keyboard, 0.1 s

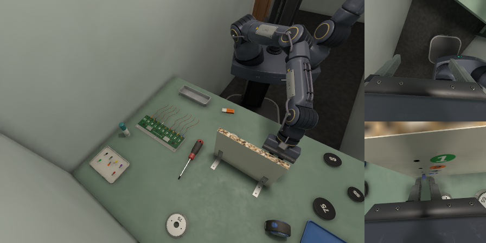R 275 695 258, -29 88 -39, -80 0 59, 18. L 739 379 572, 0 100 0, -97 0 24, 110. Base. Camera 770, -6 82 57, 100 8 0

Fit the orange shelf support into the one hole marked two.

R> a1 r3 w19 i1 e4 l1
